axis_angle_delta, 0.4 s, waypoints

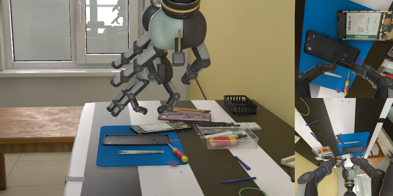R 402 -294 917, 0 56 -83, -100 0 0, 30, tips 0 -25 145, 23 101 131, 0 23 147, -23 101 131. L 382 -1 770, -5 -1 -100, 96 27 -5, 26, tips 0 22 129, 23 -103 129, 0 -21 131, -23 -102 129. Base. Camera 322 -1054 1051, 4 97 -22, 100 -4 0

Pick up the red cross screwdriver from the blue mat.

right position: 0.0 0.1 0.2; rotation: 0.86 0.39 0.34 0.2; gripper: 3.0; thumb: 0.0 0.0 0.0; index: 0.0 0.2 -0.2; middle: 0.0 0.0 0.0; ring: 0.0 0.3 -0.3
left position: 5.5 -10.9 -0.6; rotation: -0.14 0.45 -0.88 6.4; gripper: 2.5; thumb: 0.0 0.0 0.0; index: 0.0 0.0 0.0; middle: 0.0 0.0 0.0; ring: 0.0 0.0 0.0
